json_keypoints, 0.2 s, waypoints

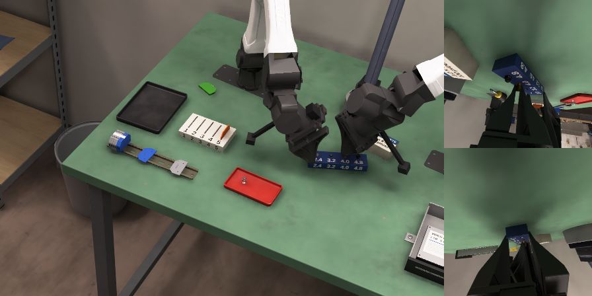R 246 -34 27, -35 62 -71, -87 -49 0, 40. L 200 39 36, -11 -62 -77, 98 -18 1, 9. Camera 1478 389 1204, -65 -35 -68, -52 85 6
{"right": {"points": [287.0, -107.9, 111.5, 271.5, -19.1, 26.9, 219.5, -48.4, 26.7]}, "left": {"points": [212.9, 114.0, 129.4, 214.0, 36.6, 36.6, 185.8, 41.9, 36.3]}}

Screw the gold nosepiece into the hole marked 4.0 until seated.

{"right": {"points": [287.0, -107.9, 111.5, 267.3, -21.5, 26.9, 224.0, -45.8, 26.7]}, "left": {"points": [241.4, 103.5, 129.1, 209.4, 33.4, 36.5, 192.5, 44.2, 36.3]}}
